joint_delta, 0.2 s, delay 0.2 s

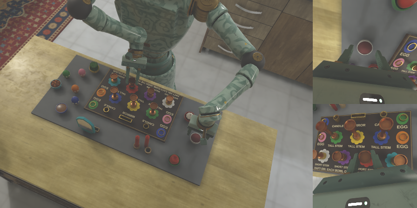R joints 116 -7 -126 125 -165 90 108, 405 40 83, 61 17 -77, 26 -97 -1, 34. L joints 84 62 -82 87 111 -97 -126, 535 414 66, 0 0 -100, 0 -100 0, 65. Torso joints 225. Base. Camera 1069 330 1096, -50 -12 -86, -37 92 9

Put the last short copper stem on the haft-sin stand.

R504468460480506460551497 L468486496479467545478500 B500500500
